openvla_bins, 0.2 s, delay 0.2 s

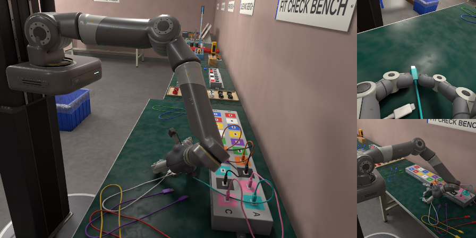R -46 152 957, -48 21 85, 78 -34 53, 7, tips 0 -18 158, 30 125 157, 0 13 160, -30 125 156. Base. Camera 1280, 6 -92 -39

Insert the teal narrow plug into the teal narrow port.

128 128 128 128 128 128 0 128 127 127 128 126 130 128 128 126 128 125 130 128 128 128
